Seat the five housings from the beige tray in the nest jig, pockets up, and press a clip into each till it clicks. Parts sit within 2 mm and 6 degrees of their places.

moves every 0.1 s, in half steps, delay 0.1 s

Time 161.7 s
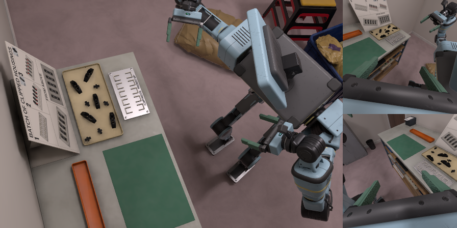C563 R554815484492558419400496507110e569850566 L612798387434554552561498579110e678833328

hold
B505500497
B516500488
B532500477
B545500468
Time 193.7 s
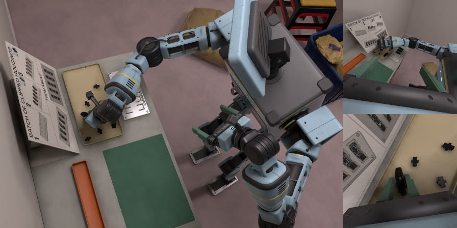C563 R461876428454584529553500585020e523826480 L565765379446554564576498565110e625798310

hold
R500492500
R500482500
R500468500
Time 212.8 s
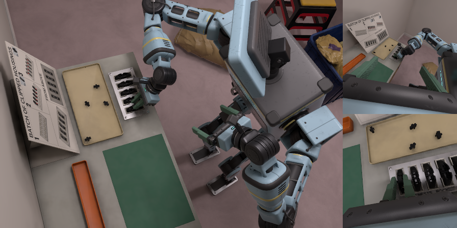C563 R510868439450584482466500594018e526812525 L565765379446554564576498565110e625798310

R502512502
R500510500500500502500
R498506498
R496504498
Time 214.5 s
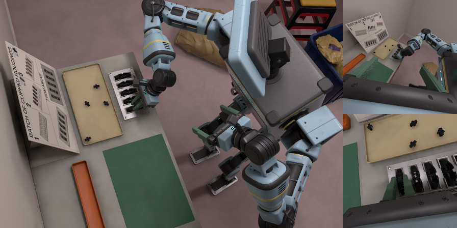C563 R510871439449584482466500594018e526813524 L565765379446554564576498565110e625798310

hold
hold
R500498500
R498490500
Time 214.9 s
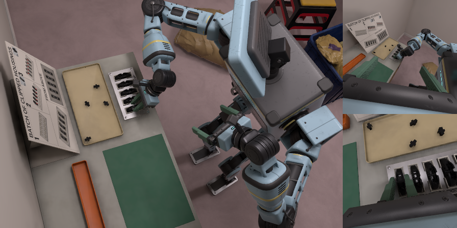C563 R510871439449584482466500594025e526814524 L565765379446554564576498565110e625798310

R496484500500500500475
R498488500
hold
hold
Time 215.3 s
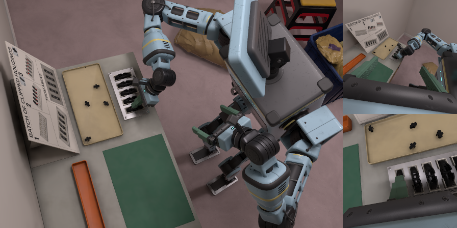C563 R509869439449584482466500594000e526813524 L565765379446554564576498565110e625798310

hold
R500508500
R500516500
R500518500
R500518500
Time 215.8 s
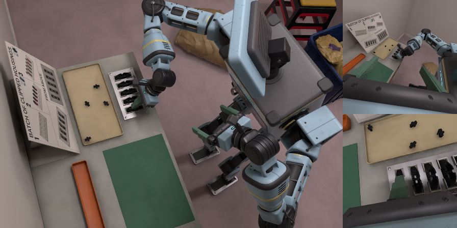C563 R509870439449584482466500594000e526813524 L565765379446554564576498565110e625798310

R500522500
R500526500
hold
hold
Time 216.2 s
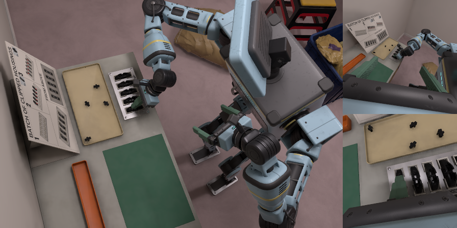C563 R509871439448583481466500594000e526814524 L565765379446554564576498565110e625798310

R500510500e498494498
R500494500
R500474500
R496454502500504500500
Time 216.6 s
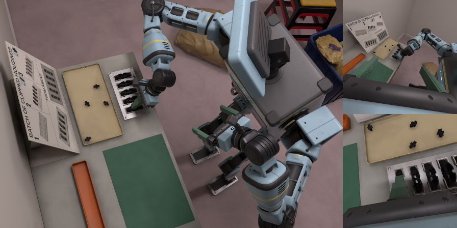C563 R509869439449584482466500594000e526812524 L565765379446554564576498565110e625798310

R470452504500520500500
R442462504500538498500
R424482506500548498500
R420498508500552500533e486496460
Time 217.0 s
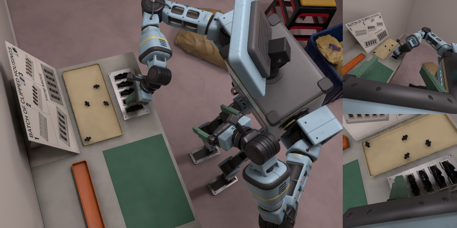C563 R498861440447584495490500600000e524809520 L565765379446554564576498565110e625798310

R422506508500552500500e486498454
R426504508500552500500e486502450
R428506508500554500500e488504446
R426506506500554502500
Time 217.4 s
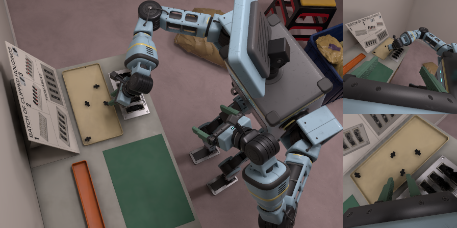C563 R481862442449585516530500595033e521810509 L565765379446554564576498565110e624798310

R426506506500552502500
R426510506500552500500
R426512506500548500500
R432518504500542500500
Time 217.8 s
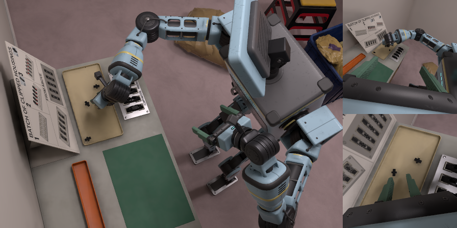C563 R465864444459584535564500577033e519811495 L565765379446554564576498565110e625798310

R454526502500528500500
R478530500500516502500
R492522502
hold
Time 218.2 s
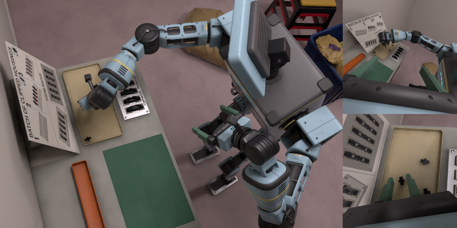C563 R459869444464584541575500566033e520813487 L565765379446554564576498565110e625798310

R500500500500500500500
hold
hold
R500514500500500500497
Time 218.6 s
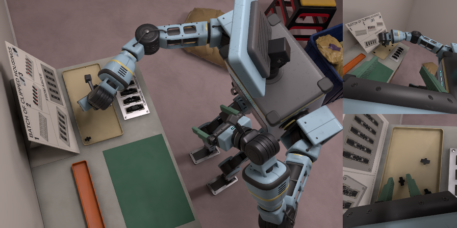C563 R459869444464584541575500566033e520814486 L565765379446554564576498565110e625798310

R498526502
R500530502
R500524500
R500516500
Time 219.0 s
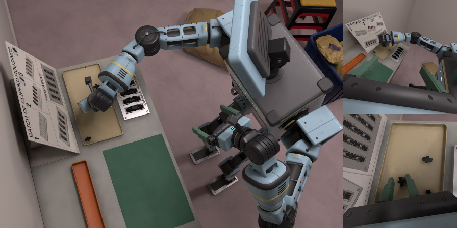C563 R459874445465584541575500566030e520816485 L565765379446554564576498565110e625798310

R500508500
hold
hold
R500500500500498500482
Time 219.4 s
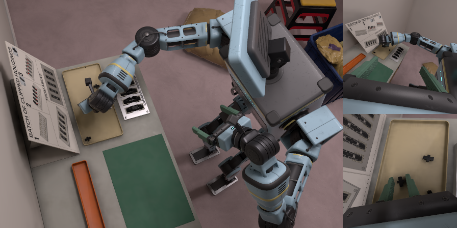C563 R459875445464584541575500566030e520817485 L565765379446554564576498565110e625798310

hold
R500500500500500500500
hold
hold
R500492500500500500493
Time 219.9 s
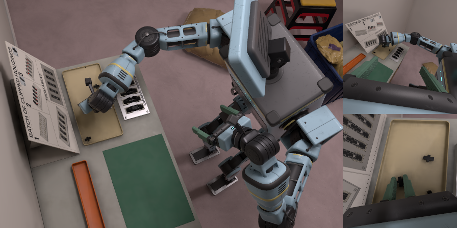C563 R459875445464584540575500566018e520817486 L565765379446554564576498565110e625798310

R500482500
R500468500500500500504
R500462502
R500474502
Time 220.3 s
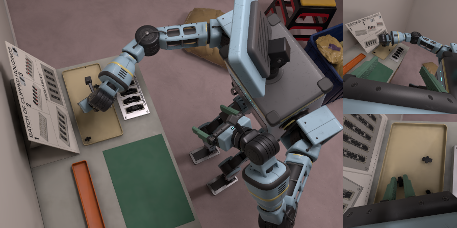C563 R459872445464584540575500567018e520815486 L565765379446554564576498565110e625798310

hold
hold
hold
hold
R504480500500496500500
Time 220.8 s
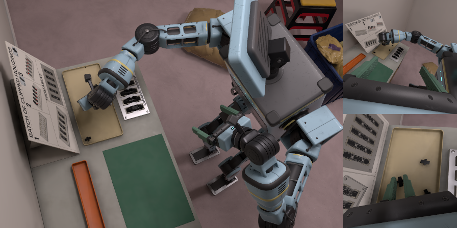C563 R459869445464584540575500566018e520814487 L565765379446554564576498565110e625798310

R512464500500488500500
R536466504500474500500
R558480510500460500500
R568490512500454500500
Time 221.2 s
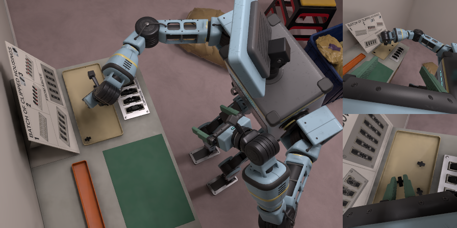C563 R466862445457584533561500579018e519811498 L565765379446554564576498565110e625798310

R570496510500450500500e508490582
R568500508500448500500e512490576
R566498508500448500500e516492570
R566498506500448500500
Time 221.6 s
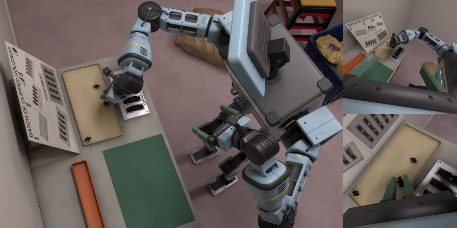C563 R481861447447584514527500596018e522809515 L565765379446554564576498565110e625798310

R568502506500448498500
R568500506500448498500
R570500506500448500500
R572506508500452500500
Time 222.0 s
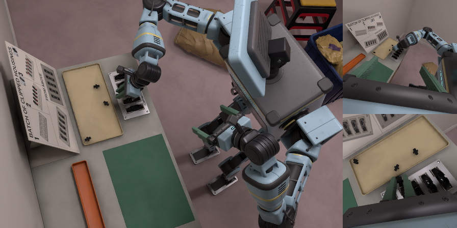C563 R496861448446584493488500599018e527808528 L565765379446554564576498565110e625798310

R568516508500458500500
R542526504500472500500
R516532500500486500500
R504524498
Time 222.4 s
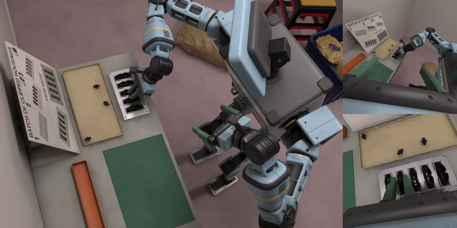C563 R506866449449584481466500594018e531810535 L565765379446554564576498565110e625798310

R500508500500498500500
hold
hold
R500506502e498492496
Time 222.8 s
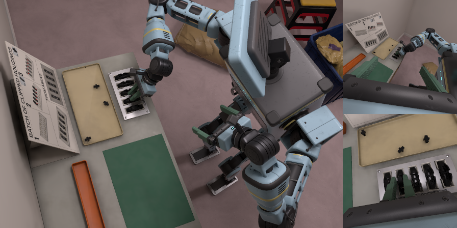C563 R506867449449584481465500594018e531811536 L565765379446554564576498565110e625798310

R502512502e498496496
R502512500500502500500
R502510500
R498506500
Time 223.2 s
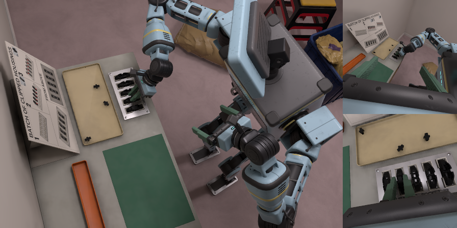C563 R506869449449584481466500594018e531811535 L565765379446554564576498565110e624798310

R496504500
R496504498
R496504498
R496500498
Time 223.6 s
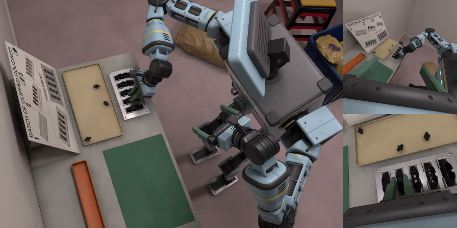C563 R506870449449584482466500594018e531811535 L565765379446554564576498565110e624798310

R498500498
R500502500
R502504500
hold
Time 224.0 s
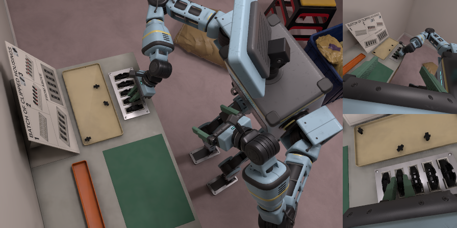C563 R506871449449584482466500594018e531811535 L565765379446554564576498565110e624798310

hold
R500502500
R500506500500500500510
R500506500500500500507
hold
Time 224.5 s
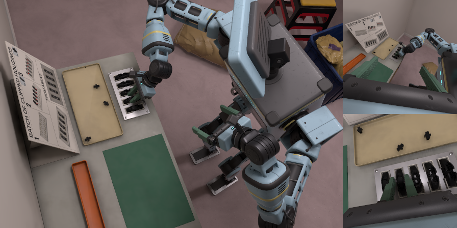C563 R506871449449584482466500594028e531811535 L565765379446554564576498565110e624798310

hold
R500498500
R500490500
R498484500
R498488500
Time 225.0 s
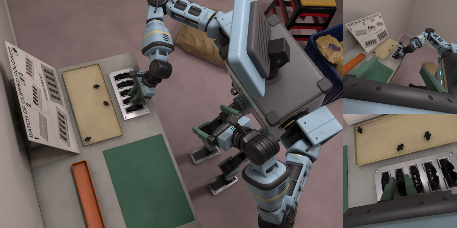C563 R506870449449584481466500594025e531811535 L565765379446554564576498565110e624798310

hold
hold
R500500500500500500475
hold
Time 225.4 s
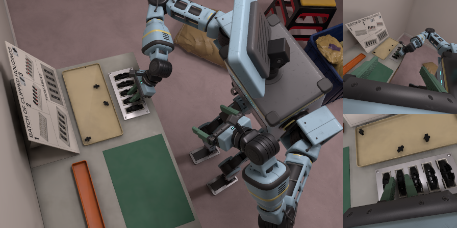C563 R505869449449584481466500594025e531811535 L565765379446554564576498565110e624798310

hold
hold
hold
R500508500
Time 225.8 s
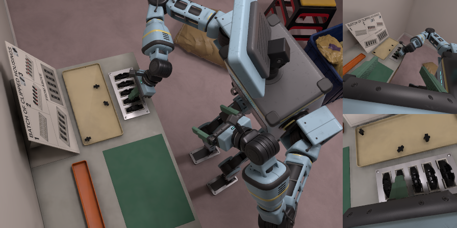C563 R506869449449584481466500594000e531811535 L565765379446554564576498565110e624798310

R500516500
R500518500
R500518500
R500522502
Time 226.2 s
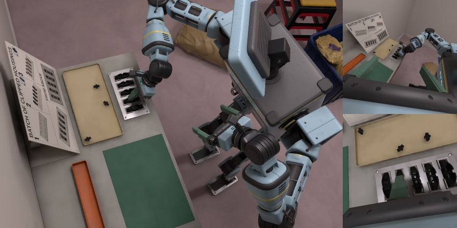C563 R505871449448584481466500594000e531812535 L565765379446554564576498565110e624798310

R500526502
R500526502
hold
hold
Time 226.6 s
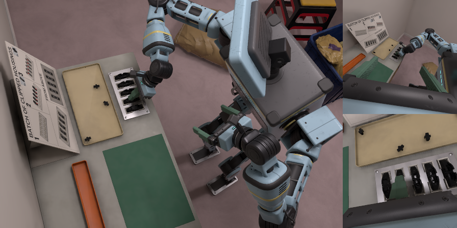C563 R506871449447583481466500594000e531812535 L565765379446554564576498565110e624798310

R500510502
R500494502
R500474502
R498454496
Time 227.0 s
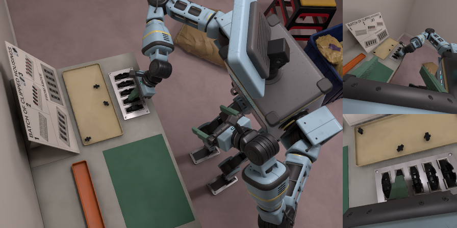C563 R505868449449584481466500594000e531811535 L564765379446554564576498565110e624798310

R480454476500496500500
R456464452500494500500e478482462
R440484434500494500500e470488442
R430498424500492500523e468496430
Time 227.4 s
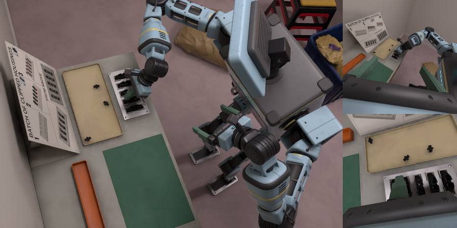C563 R497861440450584480463500593000e527808528 L565765379446554564576498565110e625798310

R428506422500490500500
R428504420498490502500
R428506420498490502500
R428508418500490502500
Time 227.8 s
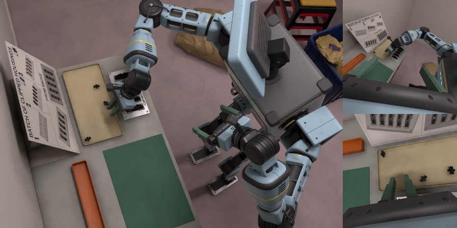C563 R481862423451584476456500590023e521809512 L565765379446554564576498565110e624798310

R428510420500490502500e486500414
R430512424498492502500
R438518432498494502500
R452530446498494500500
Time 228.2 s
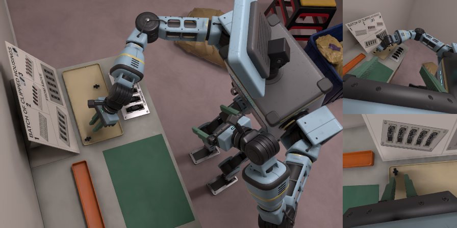C563 R468864408452583473452500587023e519809497 L565765379446554564576498565110e624798310

R472536468
R490538490
R498526500
R500512502500500502500
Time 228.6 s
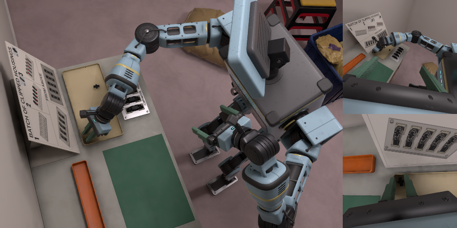C563 R462872403452583472450500586023e520814487 L565765379446554564576498565110e624798310

hold
hold
R510494506
R520490510
